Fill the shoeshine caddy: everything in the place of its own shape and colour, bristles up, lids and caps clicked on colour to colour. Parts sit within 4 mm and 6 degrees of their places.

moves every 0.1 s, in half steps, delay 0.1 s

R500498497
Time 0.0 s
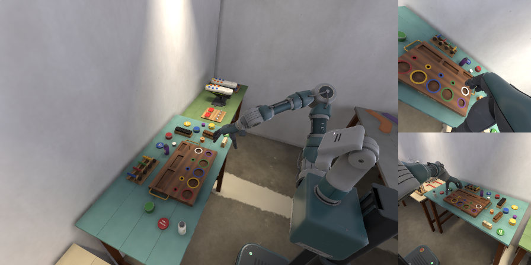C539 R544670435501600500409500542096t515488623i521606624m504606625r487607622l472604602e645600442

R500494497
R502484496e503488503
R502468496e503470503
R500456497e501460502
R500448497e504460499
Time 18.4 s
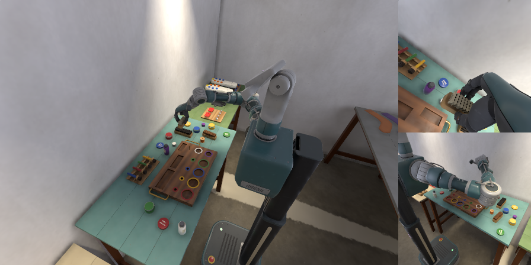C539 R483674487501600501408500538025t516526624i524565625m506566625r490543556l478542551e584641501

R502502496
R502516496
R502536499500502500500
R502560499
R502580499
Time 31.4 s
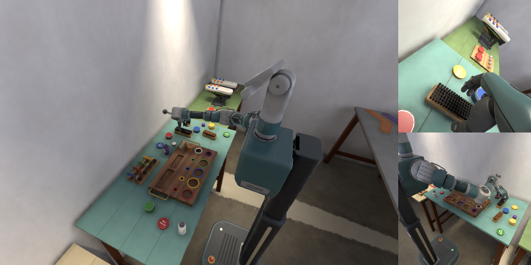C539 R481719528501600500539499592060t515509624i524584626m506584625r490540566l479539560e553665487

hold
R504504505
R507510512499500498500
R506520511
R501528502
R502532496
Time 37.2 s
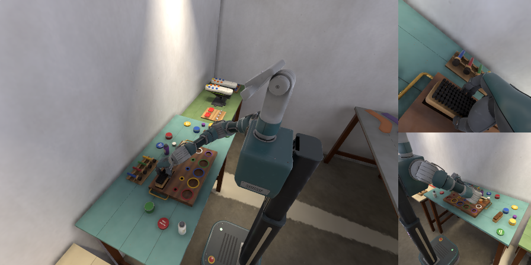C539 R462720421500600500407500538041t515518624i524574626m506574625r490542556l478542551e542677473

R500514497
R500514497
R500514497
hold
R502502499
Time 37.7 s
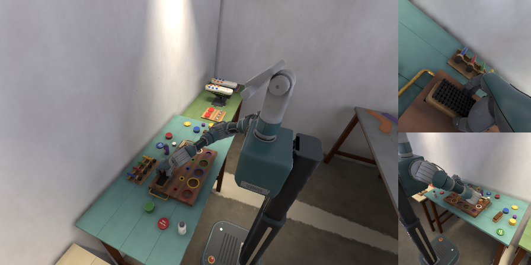C539 R462724421500600500407500538041t515518624i524574626m506574625r490542556l478542551e543678472

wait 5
R502500496
hold
hold
hold
R502500499t501512498i500494499m500494499
R502500499500498500500t499500500i500499500m500499500
Rt500499500i500501500m500501500
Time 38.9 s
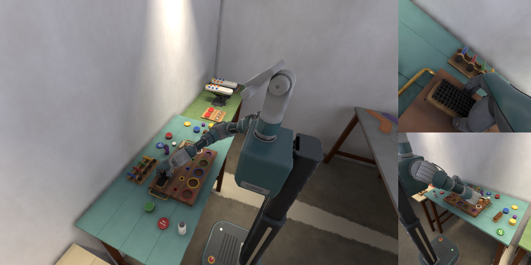C539 R462725421500600500407500538041t515518624i524574626m506574625r490542556l478542551e543678472

Rt500499500i500502500m500502500
Rt500499500i500502500m500502500
R500496497t500498500i500503500m500503500
R500480497t500492500i500508500m500508500r500500503l500499503
R501462494t500488500i500513500m500512500r500499504
R503448478500496500500t500490500r500497505l501498506e480482503
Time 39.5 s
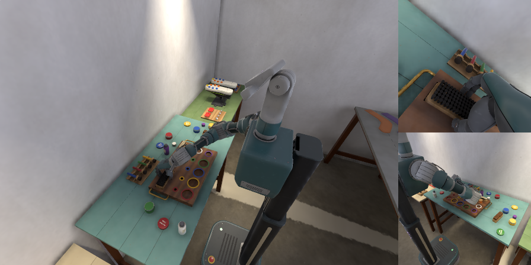C539 R462722421500600499407500537054t515512625i524581626m507581626r490542558l478541552e543678472

R505444456500490500500m500506500r500499506l500499503
R506460428502484499500l501498504
R508484407502478499500r500501503l501499503
R510500397500478500500r500500502
R512508399500478500500r500500502l500500502e465512454
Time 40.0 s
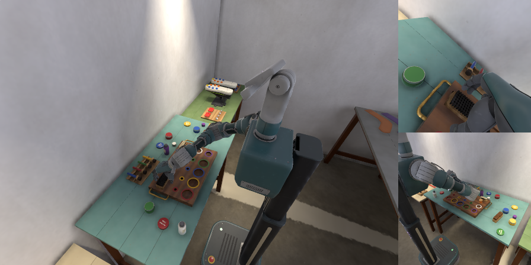C539 R463713404500600500403500524071t515504625i524590626m507589626r490541564l479539558e535676468

R512512399500478500500
R512514399500478500500
R512516399500478500500
R510520400500478500500
R511526402500478500500e477508442
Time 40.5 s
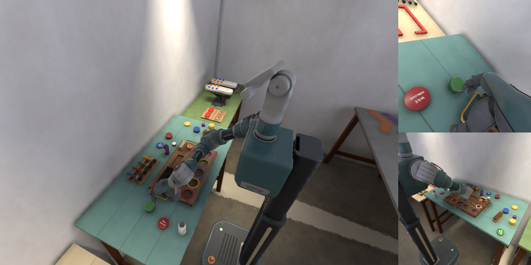C539 R466717377500600500400500504071t515504625i524590626m507589626r490541566l478539559e527680453

R510532407500478500500e479506446
R508538427498480501500e489508458
R507540452498486501500
R504526479500492500500
R502510493
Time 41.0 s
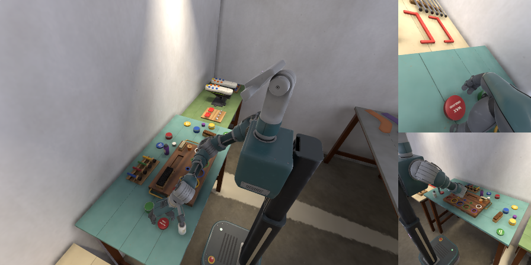C539 R468726358500600500401500487071t515504625i524590626m507589626r490541566l478539559e523683440

hold
hold
R500510500
R497522502
R498526501500502503500
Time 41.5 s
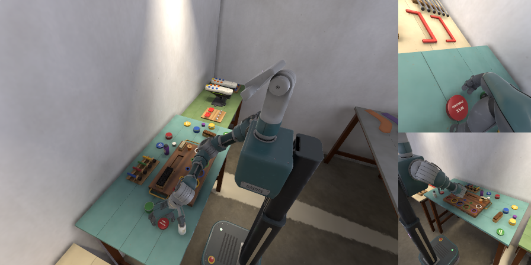C539 R468728358500600500401501486071t515504625i524590626m507589626r490541566l478539559e523684439

R500524500
R502514499500500500500
hold
R500500500
hold
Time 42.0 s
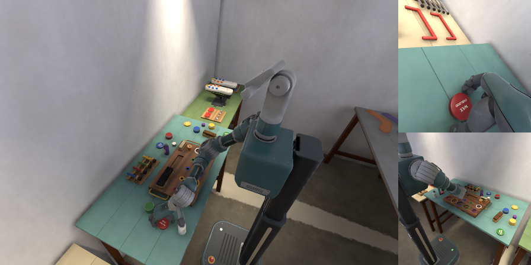C539 R468732359500600500401500487071t515504625i524590626m507589626r490541566l478539559e525685439

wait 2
Rt500505500i500496500m500494500
Rt500511500i500491500m500489500
Rt500511500i500490500m500488500
Rt500510500i500490500m500495500
Rt500503500i500495500m500496500
Ri499498499m500497499
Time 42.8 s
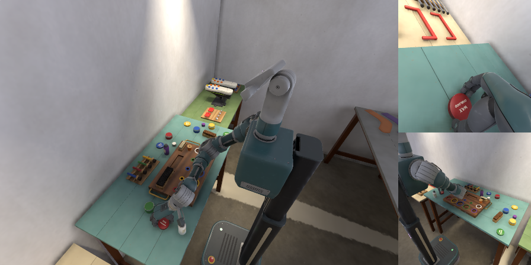C539 R468732359500600500401500487051t515513625i524579626m507579626r490541566l478539559e525685439

Rt501513498i499494499m500491498r500500498l501500498
Rt502525495i499489498m499487496r500500497
R502488499t502529494i499488498m499486496l501500497
R502466499t502529493i498485497m499483495r500500497l501500497
R500444513i498484497r500500497
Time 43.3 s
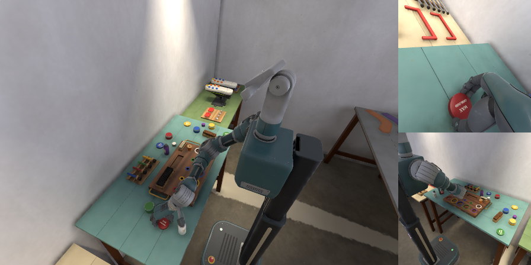C539 R468731359500600500401500487047t516515624i524577625m506578625r490541564l479539557e525685439

R497432540r500500497l500500498e488472541
R494432569t501529493r500500497l500500498e494466565
R493444590t501528494i498486498m501484496l500500498e509468578
R493460600t501526494i499487498m501485496r500501497l500501498e524470585
R492470603t501523495i499489498m501487497l500501498e532468586
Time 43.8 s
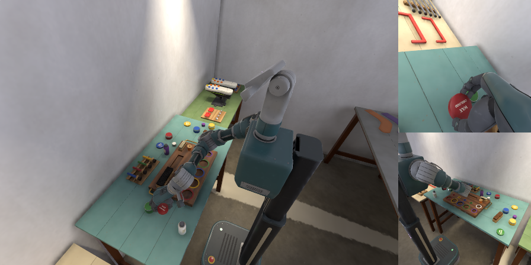C539 R466716372500600500401500487047t515515624i524577625m505577625r490540560l479539554e524678452

R491474604t500520496i499490498m500488497r500501498e537466582
R492480606t500518497i498491499m500489498r499501498l500501499e544466579
R492484606t500518497i498492499m500490498e548466574
R492486606r499501499l500501499e552464569
R490488607t501520497m500489497r500501499l500501499e552464563
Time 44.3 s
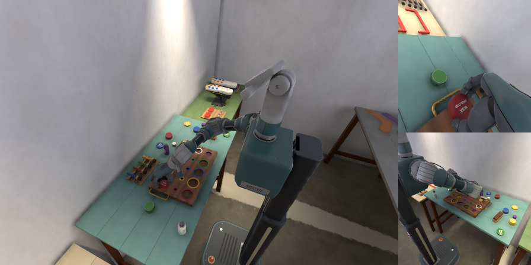C539 R464709402500600500401500487048t514514624i524576625m506577626r490542557l478541551e535669474

R490488607t502522496i499490498m500487496e553462558
R490490607t502524495i499489498e553464550
R490492607t502525495m500486496r500501500e551464544
R490492607501500502500t502526495i498489498e549464538
R490494607
